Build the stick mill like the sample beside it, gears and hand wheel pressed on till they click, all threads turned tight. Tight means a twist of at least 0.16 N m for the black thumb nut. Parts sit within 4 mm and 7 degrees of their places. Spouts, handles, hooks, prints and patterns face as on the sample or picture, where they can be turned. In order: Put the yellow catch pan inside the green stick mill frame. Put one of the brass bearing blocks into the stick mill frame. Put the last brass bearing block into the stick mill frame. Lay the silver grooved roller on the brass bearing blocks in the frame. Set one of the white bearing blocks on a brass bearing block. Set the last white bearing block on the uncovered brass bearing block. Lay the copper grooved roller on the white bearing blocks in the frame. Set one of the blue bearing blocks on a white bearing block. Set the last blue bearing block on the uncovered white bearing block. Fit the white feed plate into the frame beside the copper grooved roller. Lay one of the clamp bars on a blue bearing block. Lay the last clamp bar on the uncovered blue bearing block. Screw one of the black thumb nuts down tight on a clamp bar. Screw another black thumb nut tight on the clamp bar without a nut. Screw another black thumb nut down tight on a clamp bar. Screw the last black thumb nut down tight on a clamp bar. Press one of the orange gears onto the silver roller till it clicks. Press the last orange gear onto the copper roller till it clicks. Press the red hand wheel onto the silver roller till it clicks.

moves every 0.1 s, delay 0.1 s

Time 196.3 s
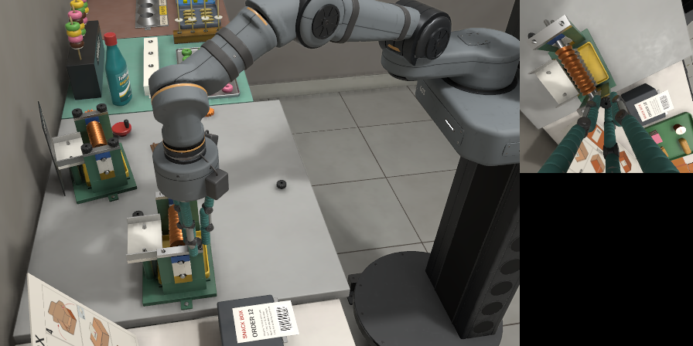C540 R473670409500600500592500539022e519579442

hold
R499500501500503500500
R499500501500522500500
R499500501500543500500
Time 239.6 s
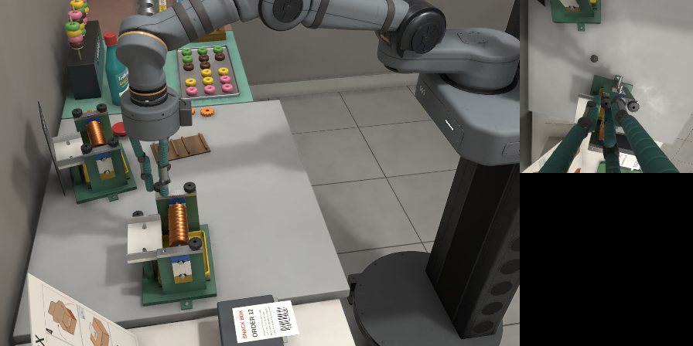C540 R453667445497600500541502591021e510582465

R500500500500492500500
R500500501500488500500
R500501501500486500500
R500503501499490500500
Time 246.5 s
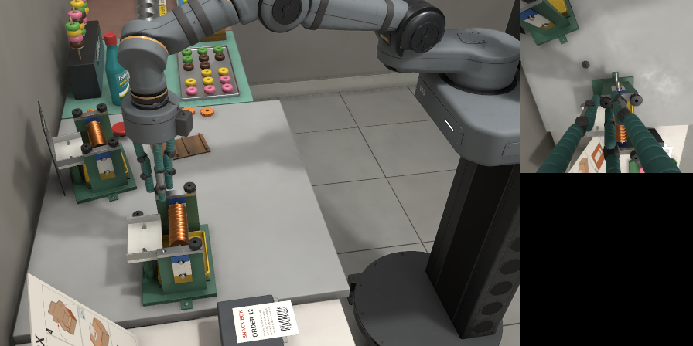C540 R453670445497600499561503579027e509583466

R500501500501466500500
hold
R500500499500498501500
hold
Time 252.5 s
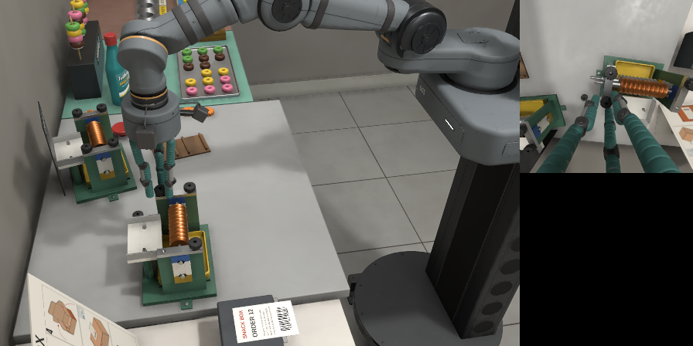C540 R453669445497600499586502449027e509582465

R500500500502441500500
R500500499501441501500
R500500500501441501500
R500500501502441501500
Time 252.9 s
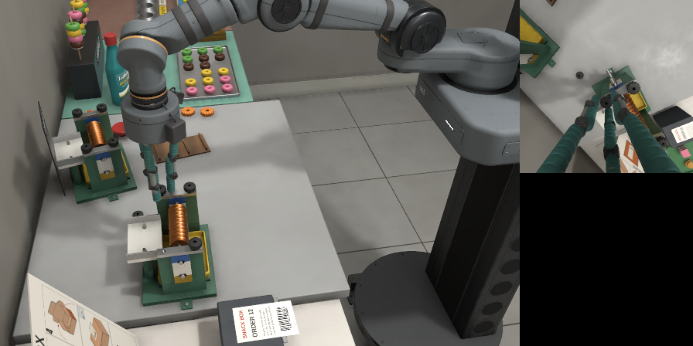C540 R453670445497600499589503545027e509582466

R500500500502441501500e500504502
R500500500502445501500
R500500501501465500500
hold
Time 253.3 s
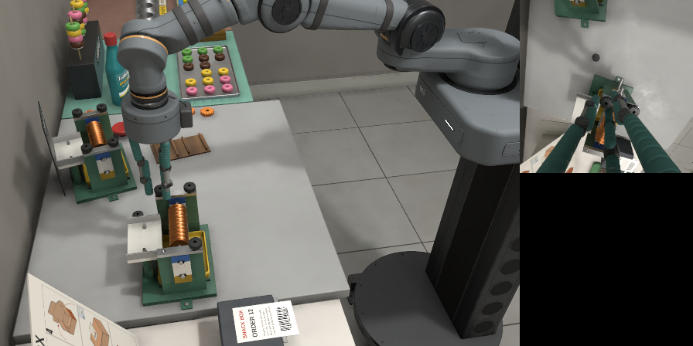C540 R453669445497600499534502594027e509583466

hold
hold
R500500500500501500491
R500500499500505500500
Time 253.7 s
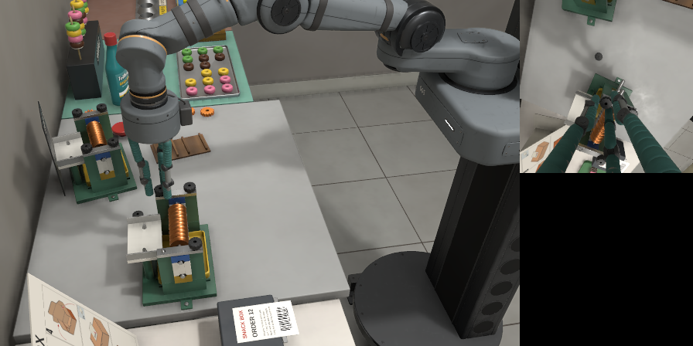C540 R453670445497600499523502597027e509583466

R500500499499525500500
R500500500499546500500
R500500500499557499500
R500500500498559499500
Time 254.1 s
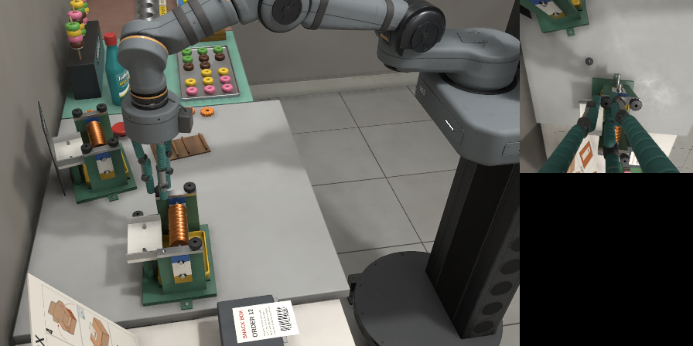C540 R453670445497600499565503576022e509583466

R500500500498559499506
R500500501497559499500e499502503
R500500501497559499500
R500500501497559499500
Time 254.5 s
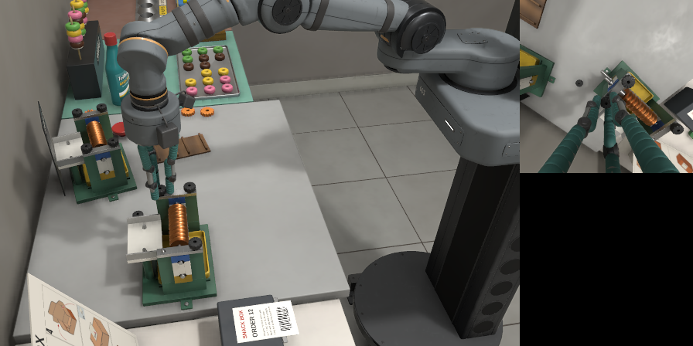C540 R453670445497600500600503497021e509583465

R500500501497560499500
R500500501497559500500
R500500501497559500500
R500500501497560500500
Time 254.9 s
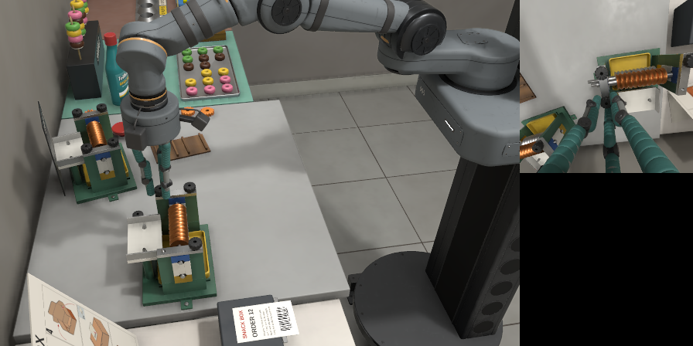C540 R453670445497600500560502420021e509582465

R500500501497560500500
R500500501497559500500
R500500501497559500500
R500500501497559499500e500499503
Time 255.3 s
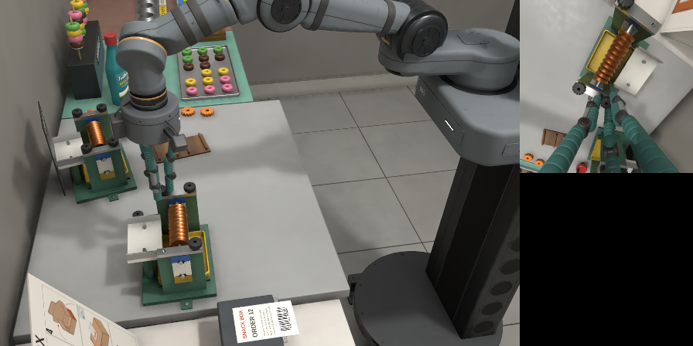C540 R453670445497600500474499403021e509581464

R500500501498559499500
R500500501498560499500
R500500501498559499500
R500500501497559499500
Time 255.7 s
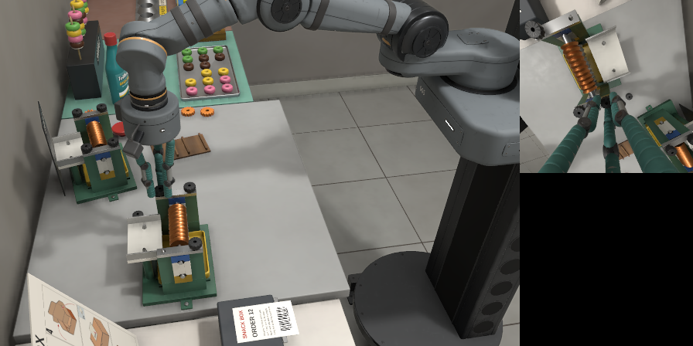C540 R453670445497600500414497450021e509581463

R500500501497560499500
R500499501497559499500
R500499500498559499500
R500499500498560499500
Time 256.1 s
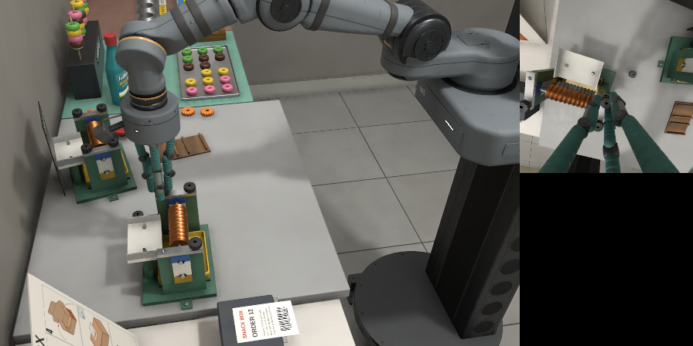C540 R453670445497600499411498546021e509580462

R500499501497559500500e499497502
R500499501497555500500
R500499501498534500500
R500499500499512500500
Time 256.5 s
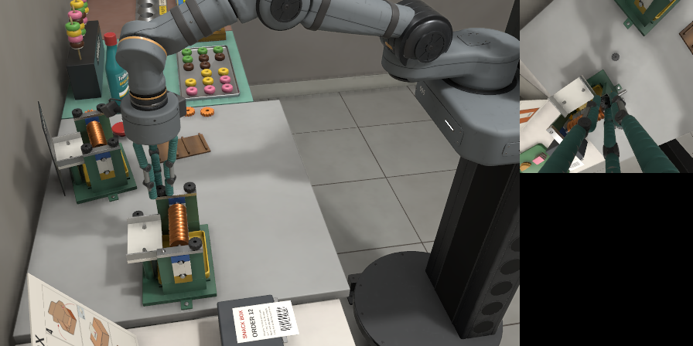C540 R453670445497600499468500595021e509580462

hold
hold
R500499501500499500510
R500499501500495500506
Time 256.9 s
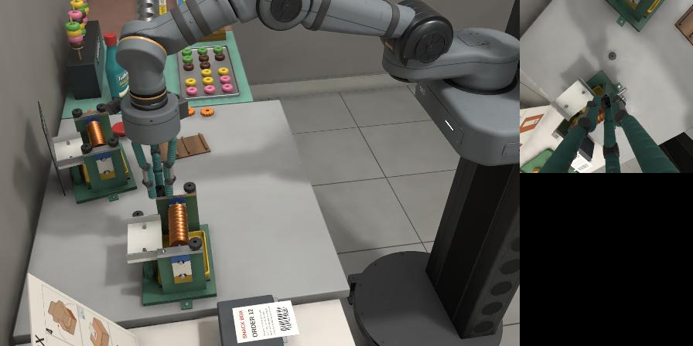C540 R453670445497600499478500598021e510580461

R500499500500475500500
R500500499501455501500
R500501499501445501500
R500500500501442501500
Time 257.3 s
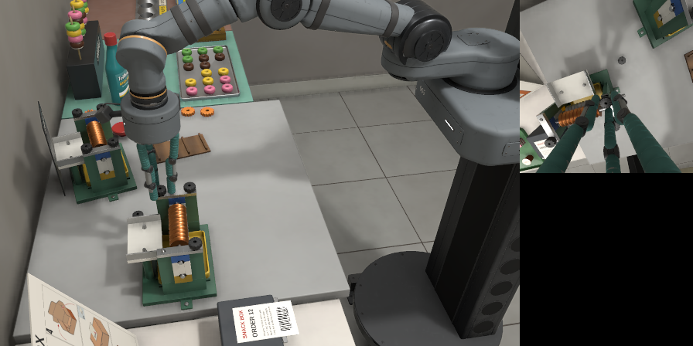C540 R453669445497600499445499584027e509580462

R500500500502442501500
R500500500502442501500
R500500500502442500500
R500500500502442500500
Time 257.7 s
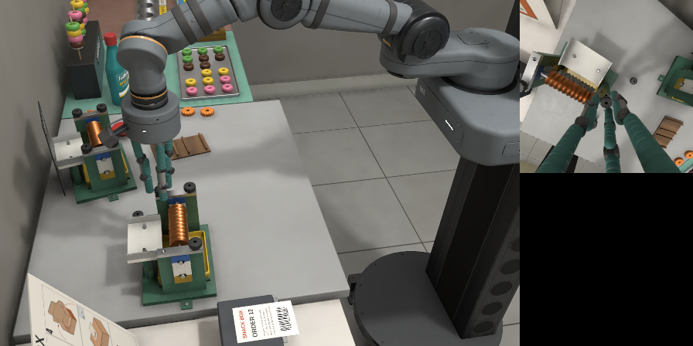C540 R453669445497600499400497500027e509580463

R500500499501443500500
R500500500501443501500
R500501500501442501500
R500500500502442501500
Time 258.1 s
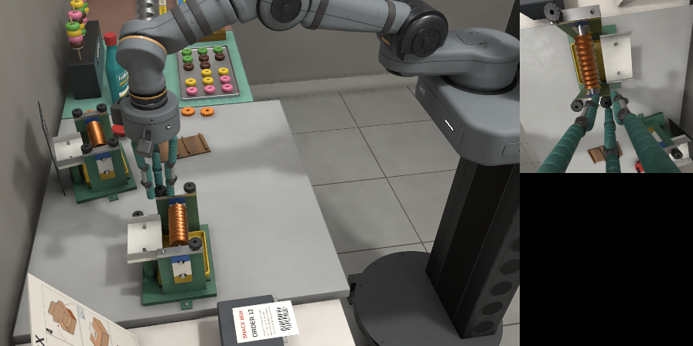C540 R453669445497600499428497431027e509581464

R501500500502442500500
R501500500502442500500
R500500501501442501500
R499500501501442501500
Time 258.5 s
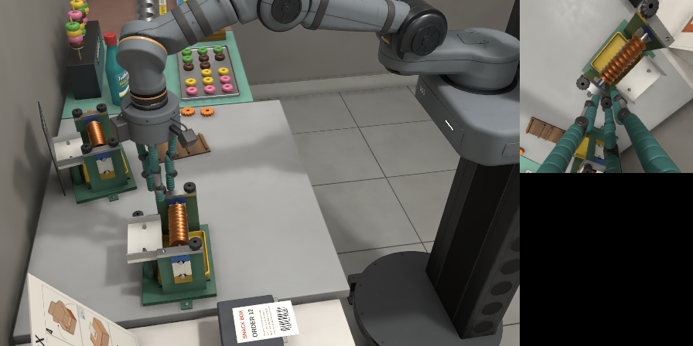C540 R453670445497600499518500402027e509582464

R500500500502443501500
R500500499502442500500
R500500500502442500500
R500500501502443501500
